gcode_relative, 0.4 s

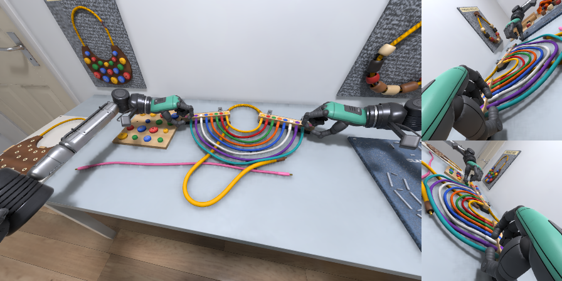R 641 -212 42, 18 53 -83, 23 80 56, 6, tips 17 32 107, 18 62 108, 7 43 74, -10 40 66, -22 39 59. L 648 193 42, 19 -53 -82, -25 79 -57, 6, tips 18 -32 107, 18 -63 108, 6 -44 74, -10 -40 66, -21 -39 59. Base. Head 10 27. Camera 219 16 377, 70 16 -69, 17 -98 -5

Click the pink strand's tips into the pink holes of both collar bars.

T1 G91 G1 X-9.0 Y-0.8 Z9.4 A0.0 B0.0 C0.0 S6.3
T2 G91 G1 X-9.2 Y0.7 Z9.4 A0.0 B0.0 C0.0 S6.3
